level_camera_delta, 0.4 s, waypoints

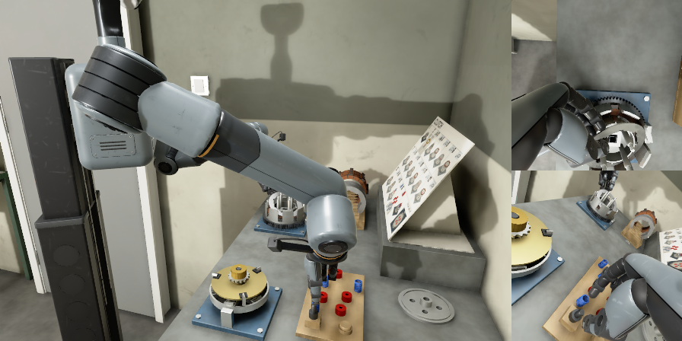R 115 430 573, 0 100 0, 18 0 98, 13, tips 17 26 124, 25 67 125, 6 43 75, -13 40 67. L 73 417 1107, 39 51 -77, 16 -85 -49, 12, tips 16 -32 124, 25 -61 125, 6 -61 125, -13 -40 66. Base. Camera 524, 0 30 95, 100 1 0

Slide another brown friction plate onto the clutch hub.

R500500500500500500501t500500500i500500500m500500500r500500500 L496485521503501499501t500500500i500499500m500500500r500500500 B500500500
